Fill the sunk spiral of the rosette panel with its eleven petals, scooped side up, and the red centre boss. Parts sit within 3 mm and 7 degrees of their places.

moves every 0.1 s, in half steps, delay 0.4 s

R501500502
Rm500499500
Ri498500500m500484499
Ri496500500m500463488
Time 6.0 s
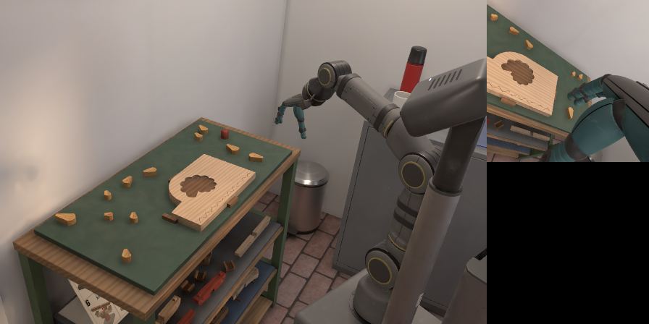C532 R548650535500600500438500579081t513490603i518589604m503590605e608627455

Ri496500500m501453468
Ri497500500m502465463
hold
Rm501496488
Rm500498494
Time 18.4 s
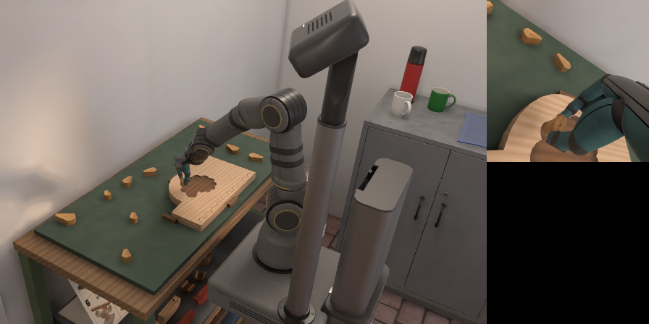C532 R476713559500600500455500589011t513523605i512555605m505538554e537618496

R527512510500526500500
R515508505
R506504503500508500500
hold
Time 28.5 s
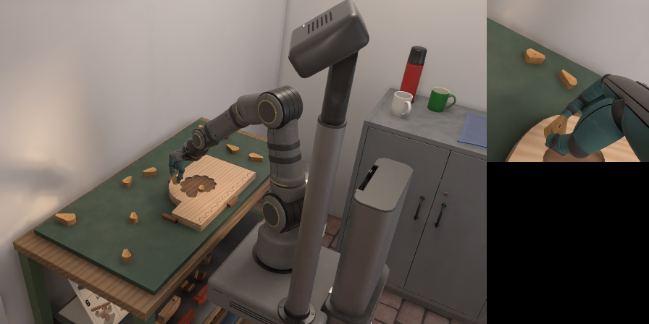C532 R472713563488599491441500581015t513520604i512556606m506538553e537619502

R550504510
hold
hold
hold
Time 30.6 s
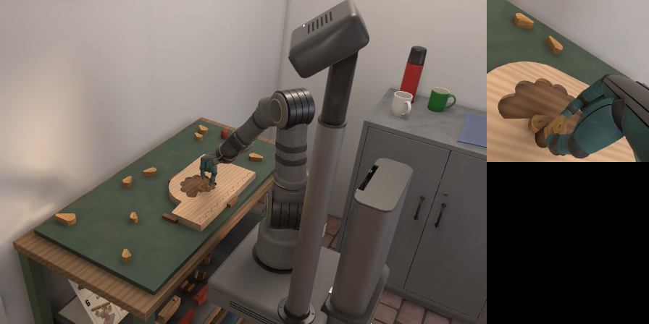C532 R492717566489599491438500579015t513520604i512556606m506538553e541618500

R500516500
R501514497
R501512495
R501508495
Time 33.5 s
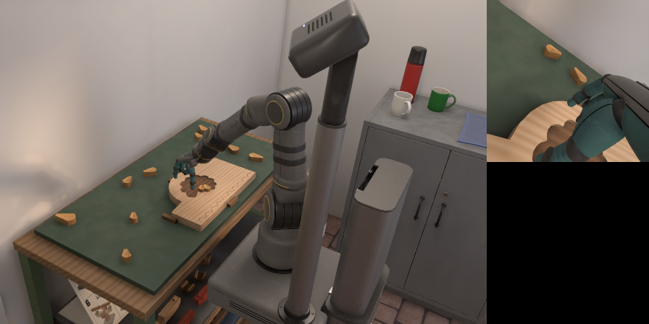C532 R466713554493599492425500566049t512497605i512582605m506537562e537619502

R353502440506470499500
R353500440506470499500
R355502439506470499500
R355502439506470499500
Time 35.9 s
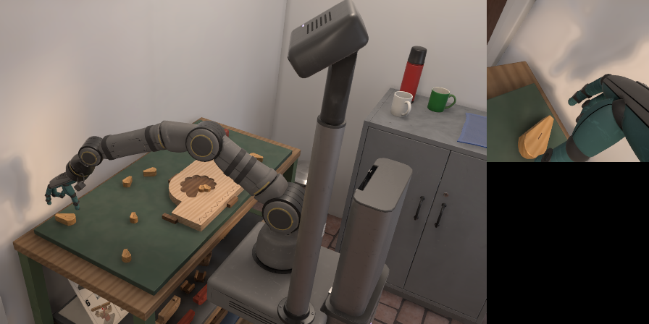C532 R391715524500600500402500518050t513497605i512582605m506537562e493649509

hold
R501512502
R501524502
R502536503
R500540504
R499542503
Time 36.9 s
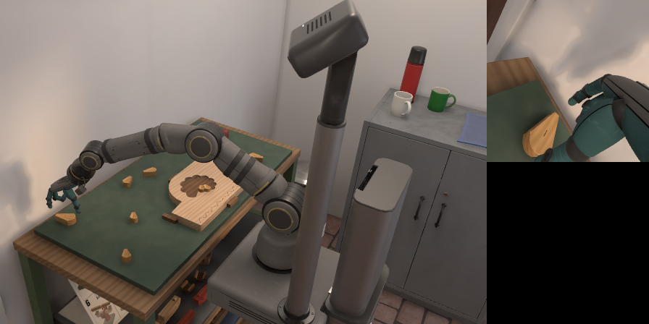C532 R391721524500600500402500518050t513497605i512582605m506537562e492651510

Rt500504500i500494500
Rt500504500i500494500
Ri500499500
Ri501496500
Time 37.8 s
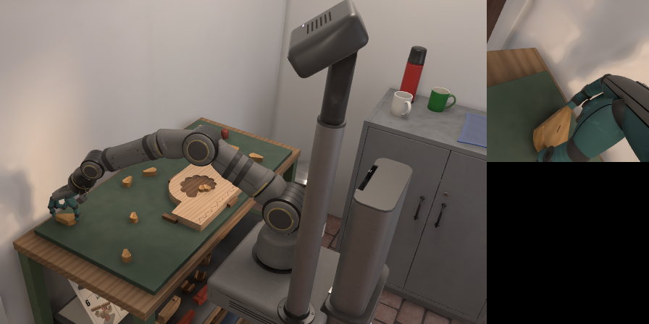C532 R391726524500600500402500518038t512503605i513572605m506537562e491653510

Rt501511500i501489499m500500497
R503492501t501510500i501490499
R503482501t500509500i500491500m500500497
R501466502t500508500
R501452502500502500500i501492500m500500498
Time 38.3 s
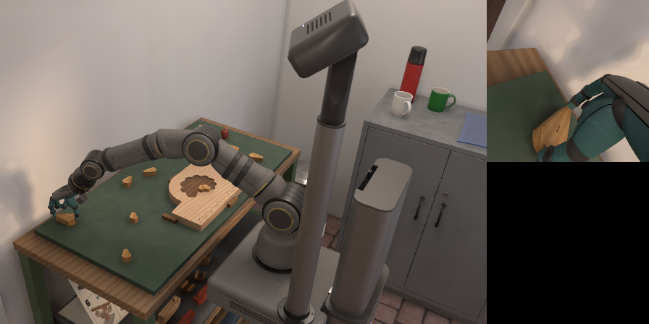C532 R391726524500600500402500518037t513504605i513570605m506537557e491653510

R506442503500504500500m500501498
R516440507500510500500t500508500
R533448513500518500500
R552458521500528500500
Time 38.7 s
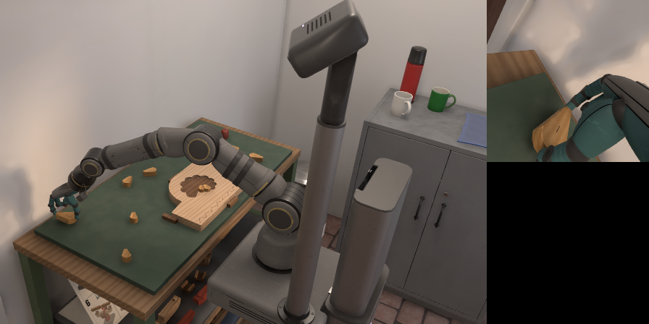C532 R391721524500600500402500519038t513503605i513571605m506537554e491651510

R567472528500538500500
R580484534500546500500t500507500i500492499m500500501
R588492539500552500500
R590496540500554500500
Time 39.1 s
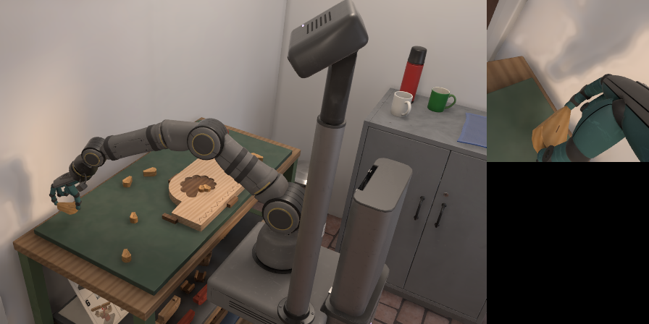C532 R395714525500600500403500526038t513503604i513571606m506538553e495644508

R593498540500554500500i500493500
R593498540500554500500
R593498540499554498500
R590498540499554498500
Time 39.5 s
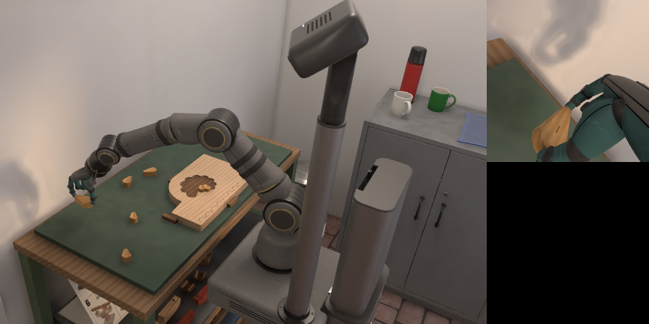C532 R409713531500600500415500553039t513503604i513570605m506538554e502635501

R590498540499554498500
R590500540500554500500
R592500539500554500500
R592500539500554500500
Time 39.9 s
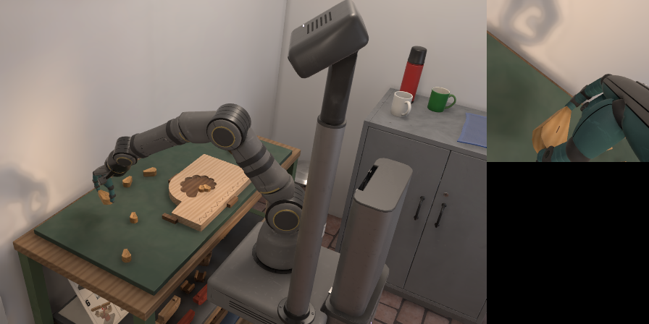C532 R422713537500600500431500572039t513503604i512570605m506538554e507630495

R590498540502554499500
R590500540502554499500
R590500540501554497500
R592500539499552498500
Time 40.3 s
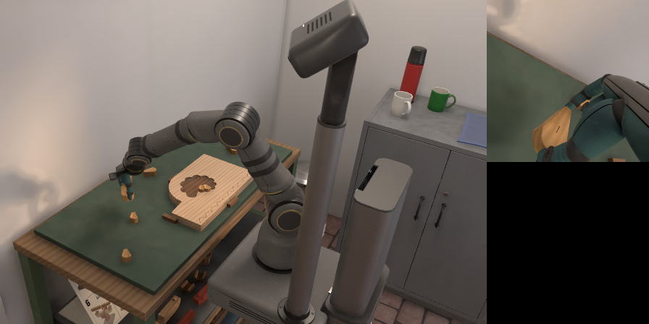C532 R436713542499600500454500589039t513503604i512570605m506538554e512627491

R592498539500552500500e518492494
R592500539500552500500
R589500538500554500500
R590502540500554500500
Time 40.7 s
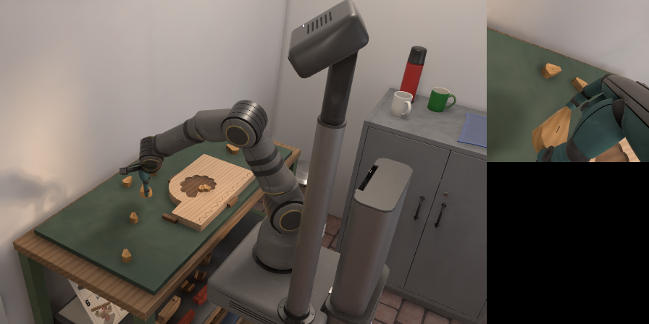C532 R450713548500600500481500598039t513503604i512570605m506538554e515625489

R590506540499554498500
R589510538499554498500
R584512537499550498500
R575512533500544500500
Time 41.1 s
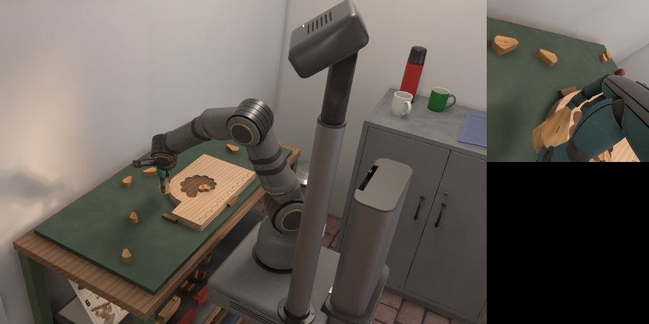C532 R464713554500600500509500600039t513503604i512570605m506538554e518623489

R559510526502534499500
R542508517502524499500
R525504511
hold
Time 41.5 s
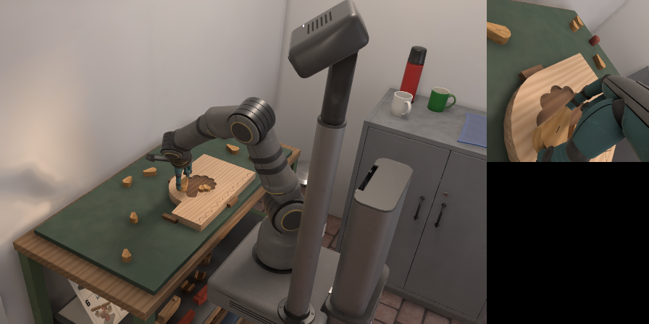C532 R477714559500600500535500594039t513503604i512570605m506538554e518623490

hold
R501500502500502500500
hold
hold
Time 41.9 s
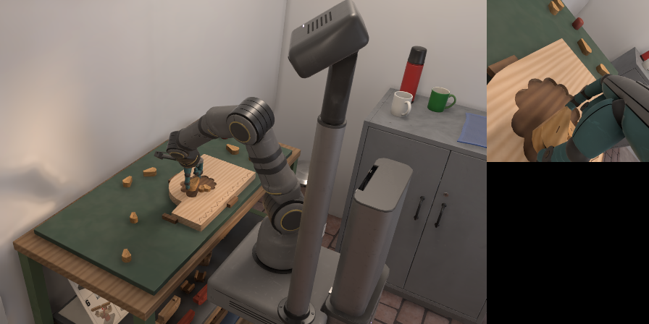C532 R482715562500600500545500589039t513503604i512570605m506538554e518623491

R498504501
R498510501497498499500
R498514501
R499516503
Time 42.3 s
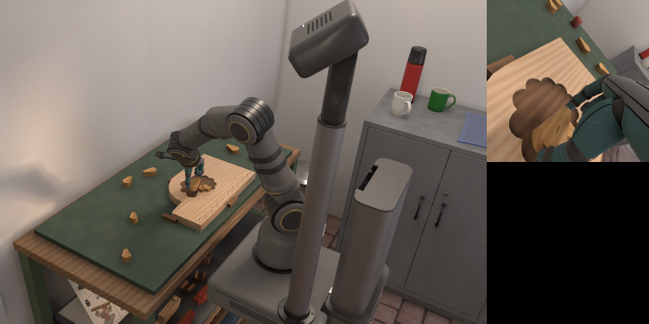C532 R482715562500600501545500589039t513503604i512570605m506538554e518624490

R501516502500500500500
R503518501
R503518501
R500518500
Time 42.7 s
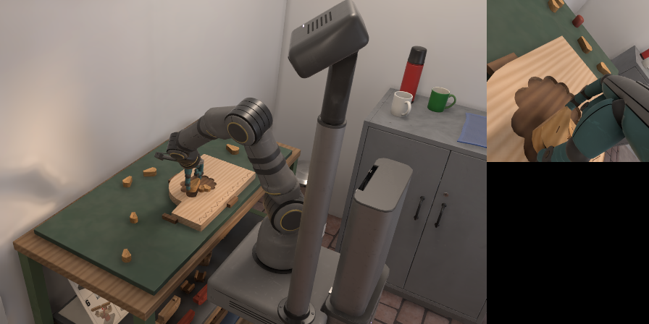C532 R482717562500600499545500589039t513503604i512570605m506538554e516624491

R499516498
R500514496
R499510494
R500508493
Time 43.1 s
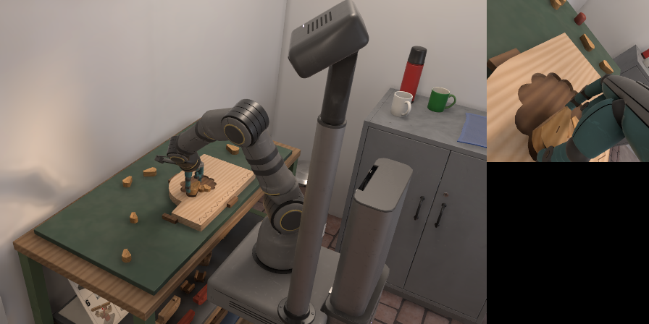C532 R482720562500600500545500589039t513503604i512570605m506538554e514625490

hold
hold
hold
hold
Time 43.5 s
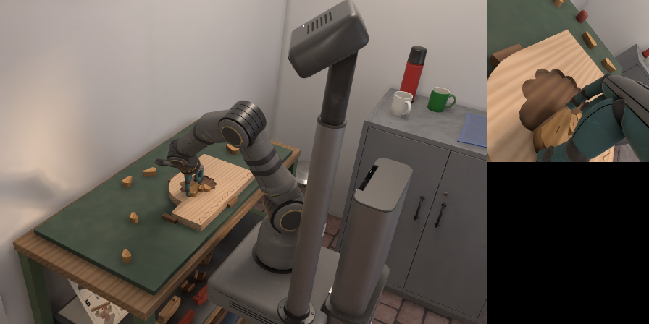C532 R482722561500600500545500589039t513503604i512570605m506538554e513626490

Rt500508501
hold
R498502501
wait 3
Rt500504500i501496500
R500502500501500502500t501500500i500499500
Rt500499500i500501500
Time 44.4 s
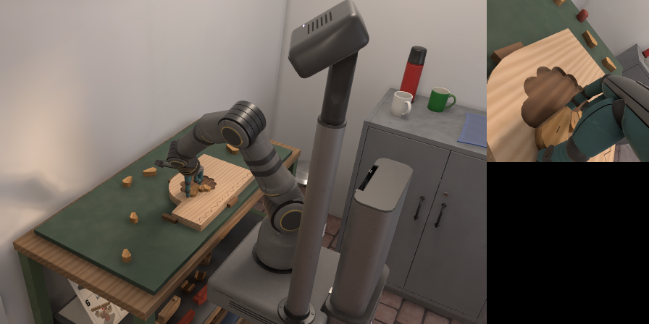C532 R482722560500600500545500589039t513503605i512571605m506538554e513626490

R498500501500500500500t500498500i500502500
Rt500498500i500502500
R499496503t500497500i500503500
R501486502i500506500m500500502
R500476500i500506500m500499504
R493466495500496500500t500501500m500499506
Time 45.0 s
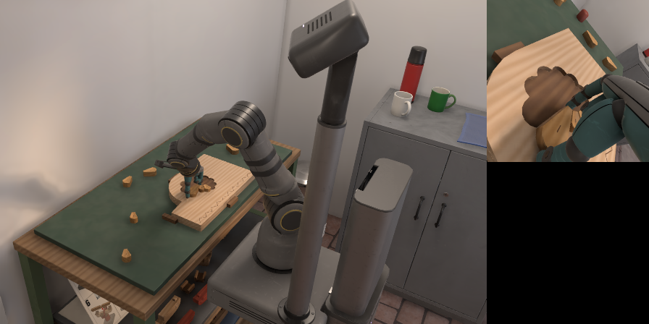C532 R482722560500600500545500589043t513500605i512573605m506538554e513626490

R481460488500490500500t500502500i501497500m500499507
R460462472500482500500t500507500i501490500
R441468455500472500500t500511500i500489500
R418476439500462500500t500510500i500495500
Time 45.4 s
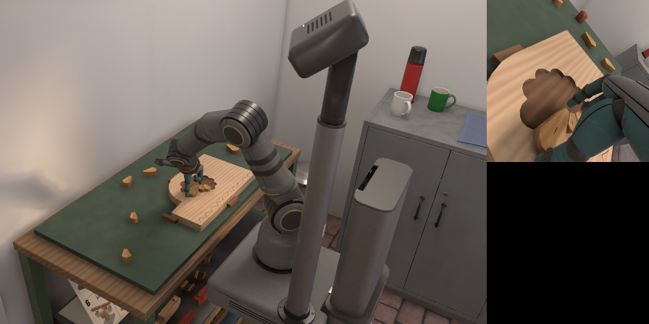C532 R482719560500600500544500590046t513499605i512579605m506537559e515625490

R405484428500456500500t500499500
R394490423500452500500t500502500i500494500m500500499
R392498419500450500500i500498500m499500500
R390504419498450501500t500502500
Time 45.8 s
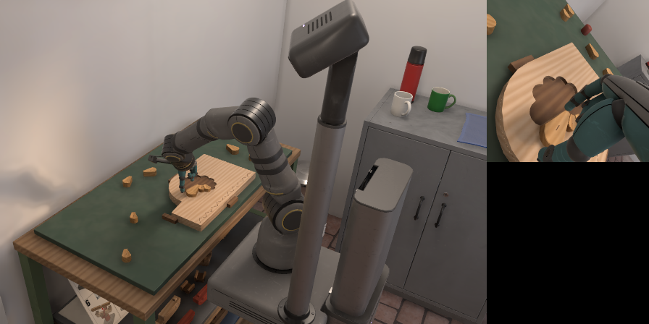C532 R472714553500600500530500595031t513509605i513569605m506536563e519623489

R391508418498450501500i500500499
R397510423498452501500t500502500i500501500
R408512431500458500500
R429510446500466500500
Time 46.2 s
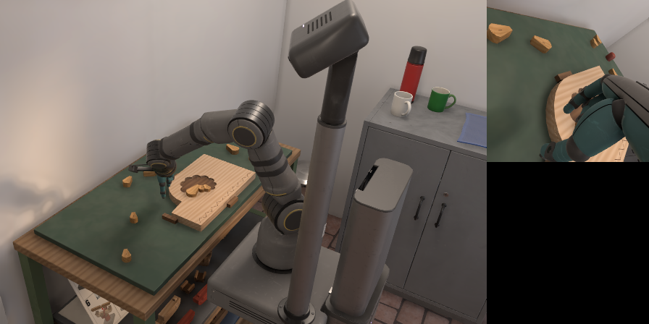C532 R456713541500600500505500600030t513509605i513567605m505536562e517624485

R451508464500476500500m501500500
R472504479
hold
hold
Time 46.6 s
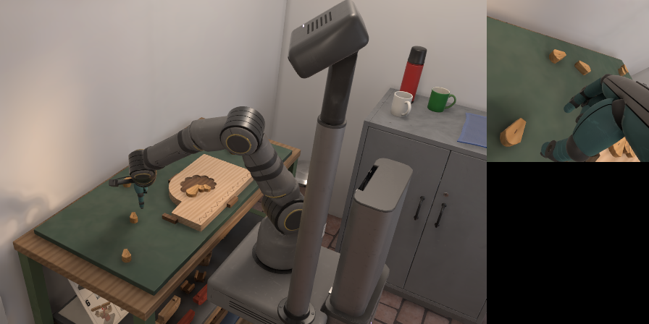C532 R442715530501600500483500599029t513511605i513568605m505536563e513627482

hold
hold
hold
hold
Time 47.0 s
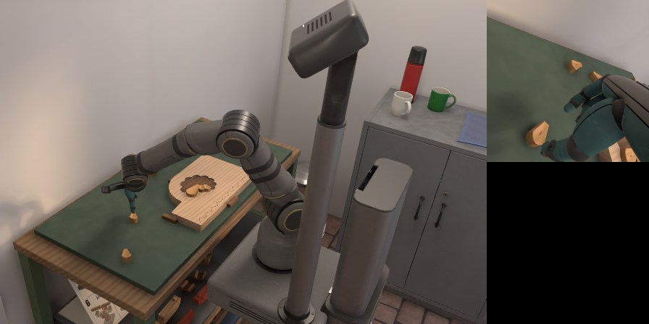C532 R440715528501600500479500598029t513511605i513568605m506536563e511628482

R500498504
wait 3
R501512502
R501524502
R502536503498500501500
R502540503
R501540502
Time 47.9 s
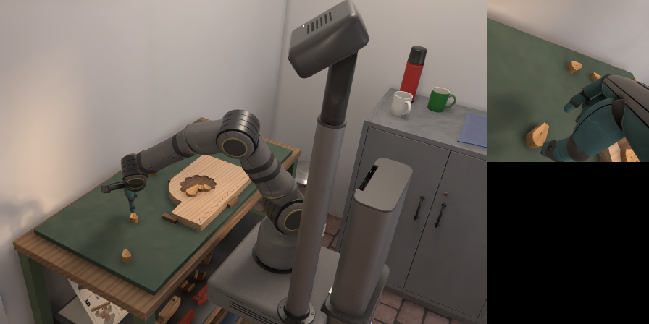C532 R440715529500600500479500598029t513511605i513568605m506536563e511628482

R503540501t500502500i500497500
R501534502t500505500i500495500
R501526502i500495500
R501516502t500505500i500495500
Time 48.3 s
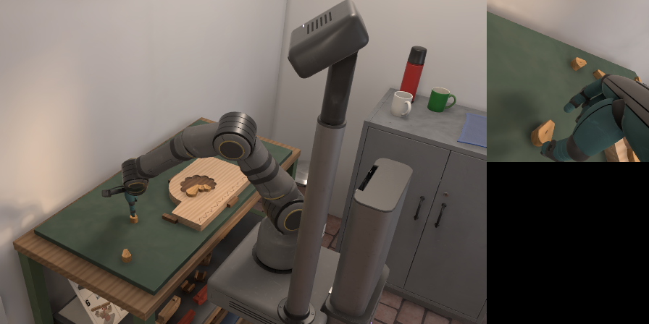C532 R440720529500600500479500598029t513511605i513568605m506536563e508630481

R501508502t500505500i500495500
Rt500505500i500495500
Rt500505500i500495500
Rt500502499i500498499
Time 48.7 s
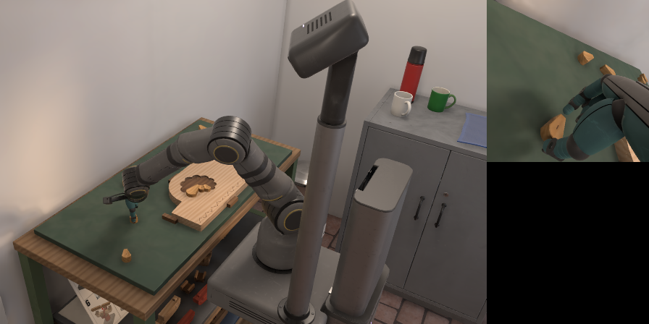C532 R440726529500600500479500598021t513515605i513562605m506536563e506631480

Rt500506498i501494498m500500499
Rt500510497i501490497m500500497
Rt500511498i501489498
Rt501511498m500500497
Rm500500497
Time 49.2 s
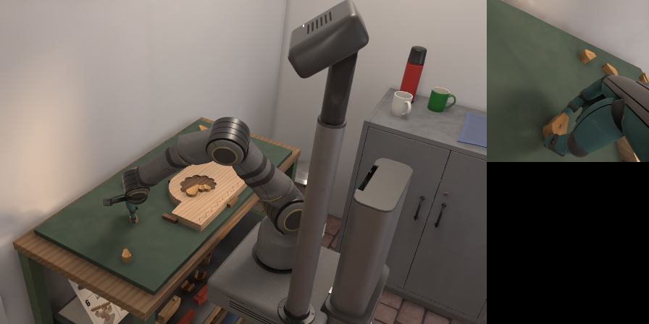C532 R440726529500600500479500598017t513518605i513559605m506536562e506632480

Rt501510498i501491498
R501492502t501509498m500500497
R501480502t501508498i501492498
R501466502i501493498m500500497
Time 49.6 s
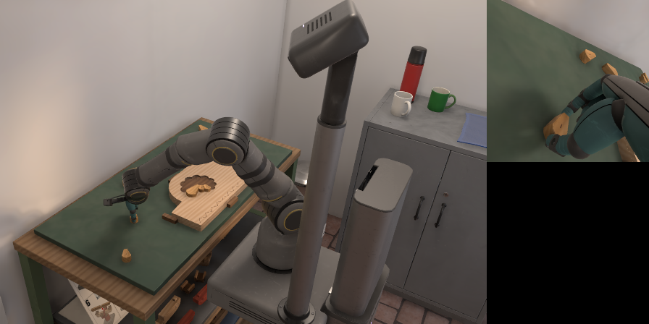C532 R440726529500600500479500598016t513519604i512558605m506536558e506632480

R502452503500498500500t500507499
R507444508500496500500i501493499m500501498
R518442515500490500500
R537448527500482500500t501507499i501494499
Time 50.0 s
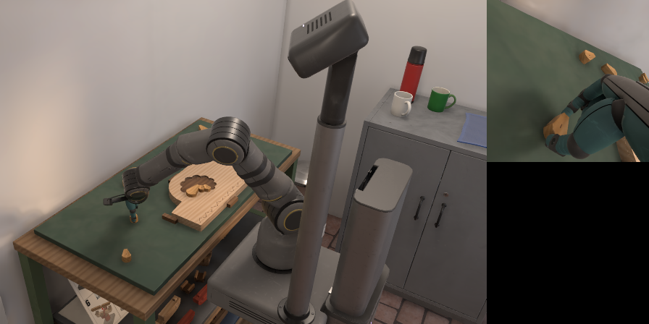C532 R440724529500600500479500598016t513519604i512558605m506536555e507631481

R555458542500472500500
R575474556500460500500
R588488567500454500500
R597496571500450500500
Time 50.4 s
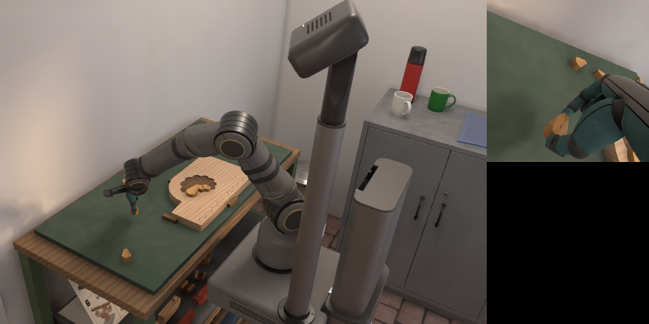C532 R442716530500600500475500597017t513519604i513559605m506537553e513626483

R597500571499448498500
R591500565499452498500
R580500557499458498500
R573500553500462500500
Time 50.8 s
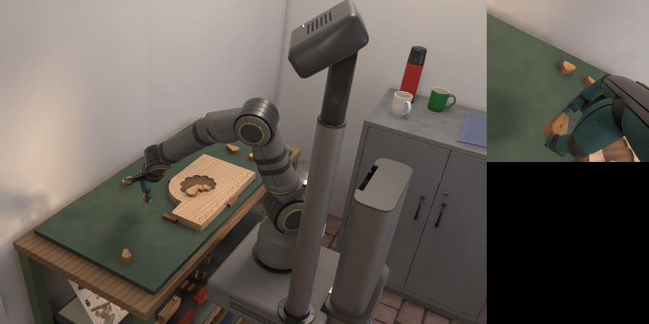C532 R452712538500600500457500590017t513519604i513559605m506537553e526620490

R565500548500466500500
R560500546502468499500
R556500544502470499500
R554502545502470499500
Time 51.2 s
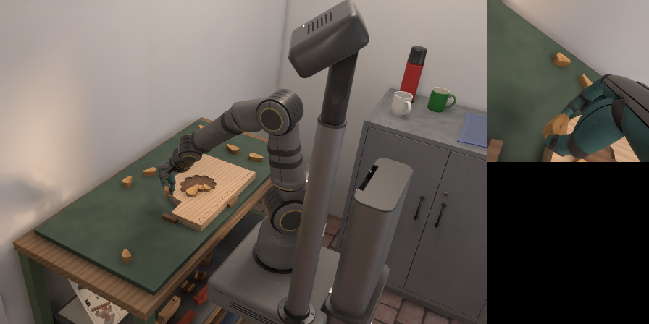C532 R467713548501600498434502575017t513519604i513559605m506537553e537618495

R558506547500468500500
R562506550501464502500
R565506555501462502500e439508499
R566506557502460503500e417514505
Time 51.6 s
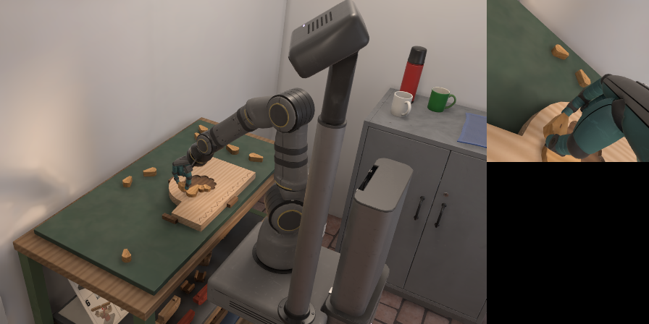C532 R477713555501600499423502564017t513519604i513559605m506537553e541618497

R562506554504462502500e413518514
R549506543504470502500
R536506530501478502500
R519504517501488502500
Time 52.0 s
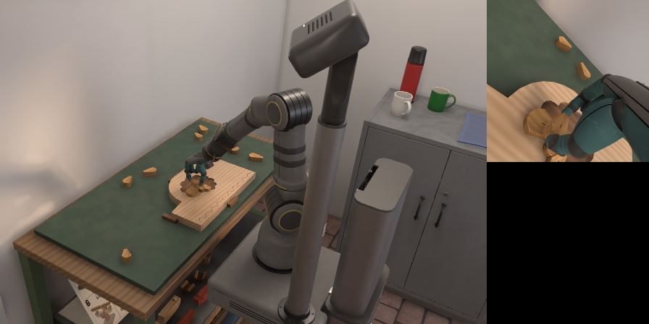C532 R486714561502600498414503551017t513519604i513559605m506537553e535619497

hold
hold
hold
R500500500
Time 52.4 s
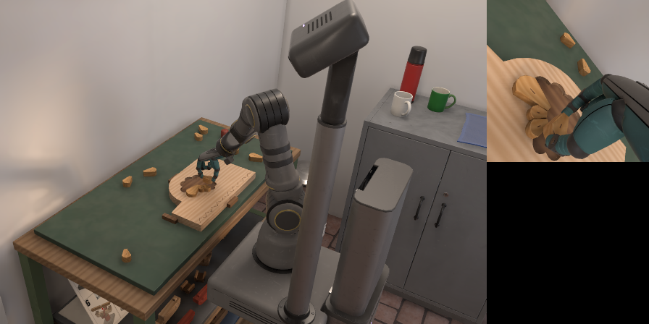C532 R494715568501600499407501536017t513519604i513559605m506537553e526621500

hold
R500502500
R500506500
R498510501500498500500
R498514501
R498516501
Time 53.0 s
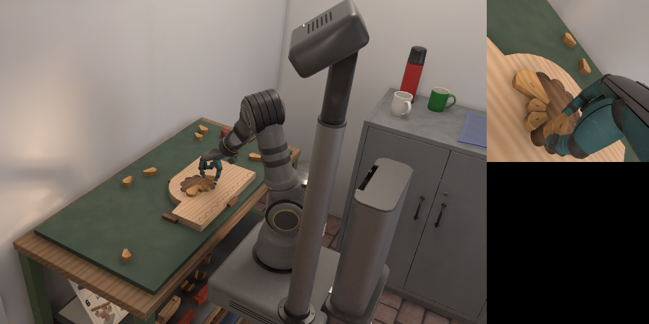C532 R494715568500600499406500535017t513519604i513559605m506537553e526621500

R498516501
R500518500
R500518500
R500518500
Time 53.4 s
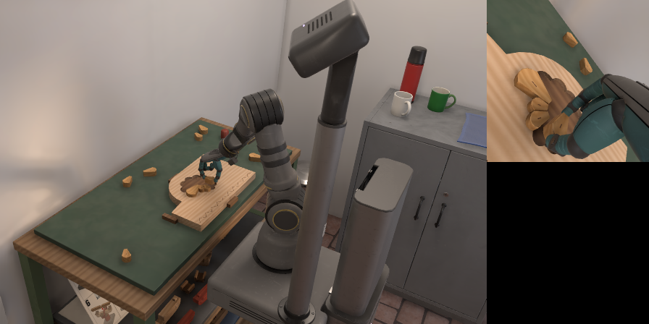C532 R494717568500600500406500534017t513519604i513559605m506537553e524622501

R501516497
R502514496
R505510497
R507506496
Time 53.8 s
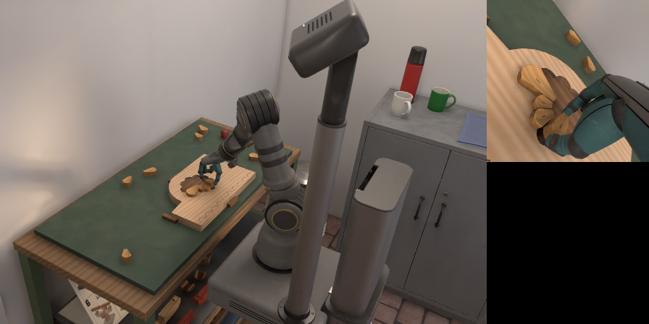C532 R494720568500600500406500534017t513519604i513559605m506537553e522623502

hold
hold
R500500500
hold
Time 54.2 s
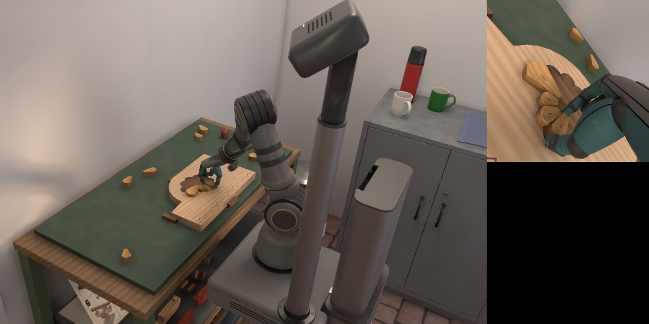C532 R494722568500600500406500534017t513519604i513559605m506537553e521623503

hold
hold
hold
R500500500
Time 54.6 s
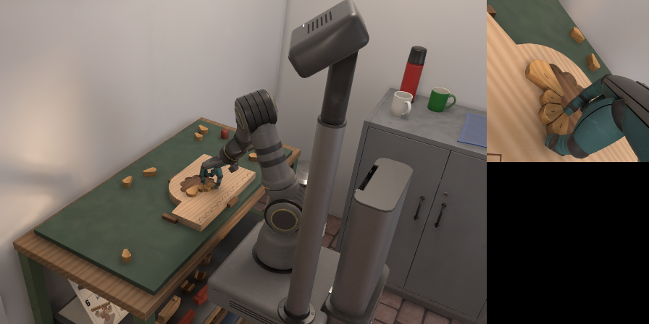C532 R495722567500600500406500534016t513519604i513559605m506537553e521623503

hold
hold
Rt500503499i500496499
Rt500501500i500499500
Rt500499500i500501500
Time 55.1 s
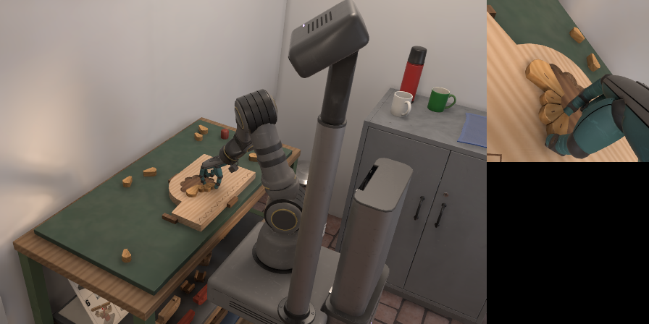C532 R495722567500600500406500534016t513519604i513559605m506537553e521623503

Rt500498500i500502500
Rt500498500i500502500
R498496501t500497500i500503500
R498486501t500495500i500504500m500499503
R499474503t500496500m500500505
R503464512500502500500m500500505
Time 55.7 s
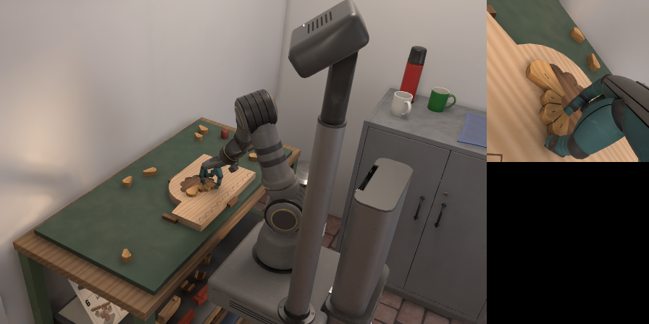C532 R495722567500600500406500534019t513518604i512561605m506537553e521623503

R506460526500504500500t500498500i500502500m500500505
R512462553500510500500t500493500i500507500m500500504
R520468581500514500500t500488500i500512500e461522528
R528476611500520500500t500487500i500513500e440538552
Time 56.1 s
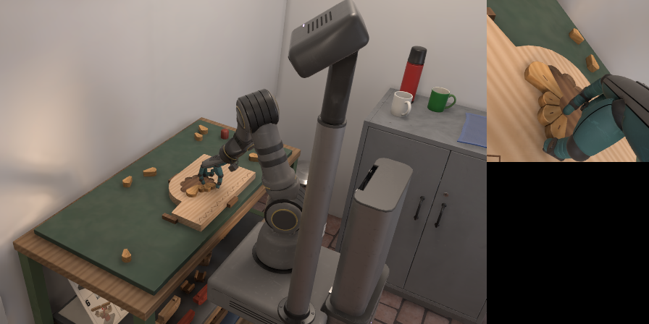C532 R495719567500600500406500534025t513513604i512565605m506537558e524622502

R532484630500522500500e436552572
R535492642500524500500e445562588
R538498647500524500500m499500501e460568598
R539502649500524500500e475572603
